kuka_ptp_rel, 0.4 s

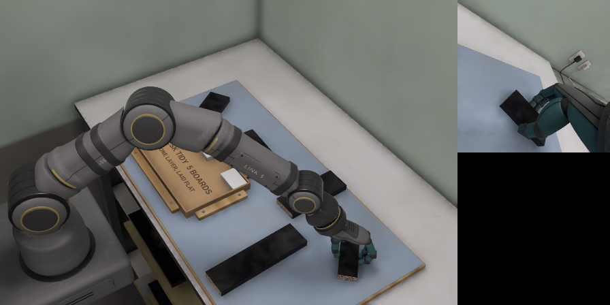R joints 15 49 -21 80 17 18 3, 568 -299 33, 0 0 -100, 75 -67 0, 36, tips 13 15 105, 18 63 106, 3 63 105. Torso joints 505. Base. Camera 4 -764 1007, 37 61 -70, 85 -52 -1

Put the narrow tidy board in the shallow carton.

PTP_REL {A1 -0.35, A2 -1.22, A3 -0.50, A4 0.06, A5 -0.28, A6 1.20, A7 0.15}
GRIP(18.6)
SET_thumb({thumb_x 0.1, thumb_y 10.5, thumb_z -3.0})
SET_index({index_x -0.8, index_y -8.6, index_z -2.2})
SET_middle({middle_x -0.1, middle_y -5.2, middle_z -1.4})
